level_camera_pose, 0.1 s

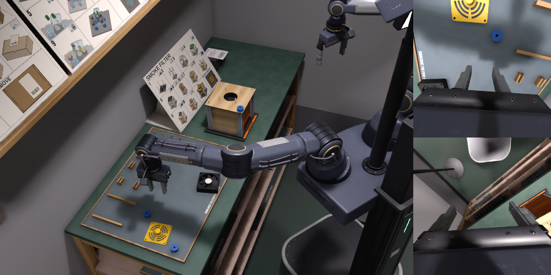R 426 1018 1467, 0 100 0, -86 0 -52, 110. L -262 1250 1020, 1 100 0, -96 1 28, 42. Base. Camera 1345, -5 70 71, 100 7 0
R607754617500600500414500448110 L434813505501600500404501528042 B500500500

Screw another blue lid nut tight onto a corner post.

L428815498500600500401500513045
